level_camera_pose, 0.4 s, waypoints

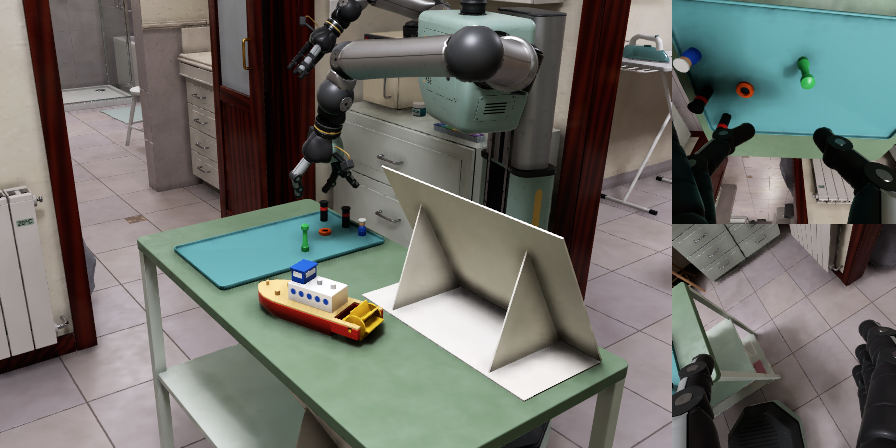R -108 351 2118, -64 73 -24, -14 20 97, 126, tips 0 -75 145, 23 74 147, 0 74 147, -23 74 147. L -48 509 1473, -21 95 24, -81 -3 -58, 53, tips 0 36 145, 23 -101 131, 0 -35 147, -23 -99 132. Base. Camera 654, 0 37 93, 100 -1 0
R473588779436573476486520597126t500500500i500500500m500500500r500500500 L488627618479595524419497442053t500500500i500500500m500500500r500500500 B500500500

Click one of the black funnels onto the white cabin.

R473588780436573476486520597126 L494641657480593530417500444054i500497497r500496496
